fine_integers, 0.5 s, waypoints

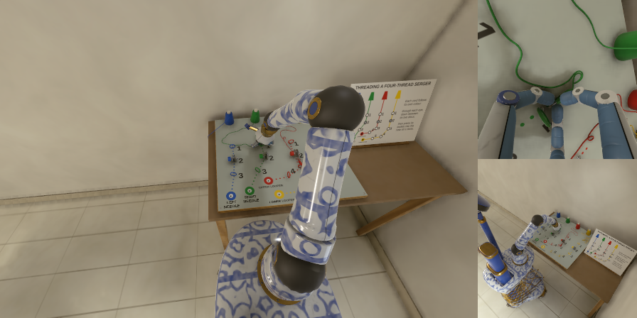R 628 -42 785, 45 2 -89, 47 -85 22, 11, tips 0 -14 132, 12 7 131, -11 7 131. Base. Head -6 51. Camera 15 142 1430, 62 -7 -78, -11 -99 0
62759,-4181,78525,28411,8049,6822,1081,0,-1356,13164,1184,657,13124,-1131,662,13133,0,0,0,-1133,8974

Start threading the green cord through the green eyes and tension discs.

62770,-4178,78513,28412,8049,6822,891,0,-1258,13165,1143,649,13113,-1028,560,13132,13,1,0,-1115,8973
